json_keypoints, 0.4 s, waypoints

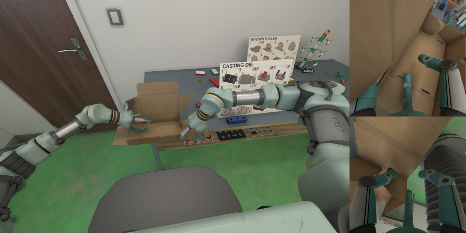R 433 -129 37, 4 32 -95, -100 7 -2, 54, tips 0 -36 147, 31 17 147, -29 19 146. L 543 80 41, 19 -78 -59, -54 -59 60, 53, tips 0 34 147, 30 -17 147, -30 -17 147. Base. Head -8 48. Camera 98 -13 561, 66 -9 -74, -14 -99 0
{"right": {"points": [428.7, -166.6, 151.3, 469.9, -131.1, 38.0, 395.8, -126.2, 36.9], "thumb": [0.0, -35.7, 146.8], "index": [30.5, 17.5, 146.7], "middle": [-28.8, 19.0, 146.1]}, "left": {"points": [519.6, 173.7, 112.6, 523.4, 58.5, 63.2, 562.5, 101.7, 19.3], "thumb": [0.0, 34.5, 146.5], "index": [30.1, -17.4, 146.5], "middle": [-29.5, -17.3, 147.0]}, "base": [0.0, 0.0, 0.000], "head": [-0.140, 0.836]}

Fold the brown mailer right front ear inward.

{"right": {"points": [436.9, -93.9, 160.8, 474.0, -81.3, 41.5, 400.4, -72.3, 42.6], "thumb": [0.0, -35.8, 147.3], "index": [30.7, 17.7, 147.0], "middle": [-30.4, 17.2, 146.3]}, "left": {"points": [518.1, 175.6, 93.8, 514.5, 52.4, 52.9, 569.3, 110.3, -6.2], "thumb": [0.0, 35.6, 146.6], "index": [25.1, -11.0, 144.6], "middle": [-59.4, -55.2, 142.0]}, "base": [-0.2, 0.0, 0.000]}
